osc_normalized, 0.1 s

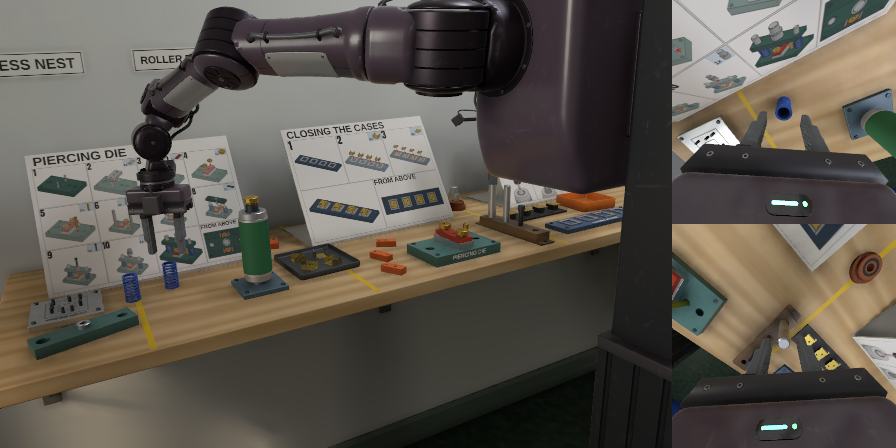R 536 -274 124, 0 0 -100, 77 -64 0, 37. L 580 510 84, 0 0 -100, -50 -87 0, 48. Base. Camera -466 633 399, 87 -41 -28, -44 -90 -5

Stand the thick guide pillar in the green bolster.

[0.002, 0.000, -0.045, 0.000, 0.000, 0.000, 0.34, 0.000, 0.000, 0.000, 0.000, 0.000, 0.000, 0.13, 0.000, 0.000, 0.000]
